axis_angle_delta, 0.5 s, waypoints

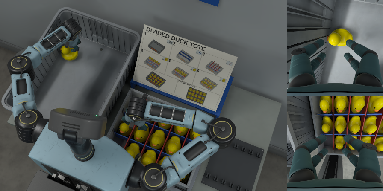R 306 -58 248, 11 10 -99, 1 -99 -10, 37, tips 19 -27 131, 19 27 131, -19 26 131, -19 -27 131. L 579 439 124, 6 35 -93, 22 -92 -33, 47, tips 18 32 131, 19 -32 131, -19 -31 131, -19 31 131. Base. Camera -169 -322 1699, 37 18 -91, 40 -92 -1

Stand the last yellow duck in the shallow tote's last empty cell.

right position: 0.0 0.0 0.0; rotation: -0.79 0.61 -0.08 0.1; thumb: 0.0 0.0 0.0; index: 0.0 0.0 0.0; middle: 0.0 0.0 0.0; ring: 0.0 0.1 0.0
left position: 0.4 2.3 -5.9; rotation: -0.03 0.03 -1.00 1.1; gripper: 4.7; thumb: 0.0 0.0 0.0; index: 0.0 0.1 0.0; middle: 0.0 0.0 0.0; ring: 0.0 0.0 0.0
base: 0.0 0.0 0.0
